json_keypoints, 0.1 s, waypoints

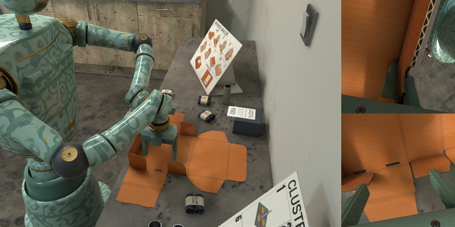R 536 -114 91, -1 1 -100, 100 -8 -1, 91. L 426 37 15, 0 0 -100, -100 8 0, 3. Base. Camera 694 -790 758, -14 80 -58, 99 16 -2
{"right": {"points": [537.2, -114.8, 211.0, 481.1, -109.6, 91.5, 591.5, -118.5, 90.6]}, "left": {"points": [426.3, 36.5, 135.1, 414.6, 37.9, 15.1, 437.2, 36.2, 15.0]}, "base": [0.0, 0.0, 0.000]}

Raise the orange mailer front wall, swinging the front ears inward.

{"right": {"points": [590.8, -120.2, 208.2, 536.9, -114.1, 87.8, 646.9, -123.8, 88.7]}, "left": {"points": [425.9, 36.6, 134.4, 415.5, 37.7, 14.5, 435.4, 36.2, 14.4]}, "base": [0.1, 0.2, 0.000]}
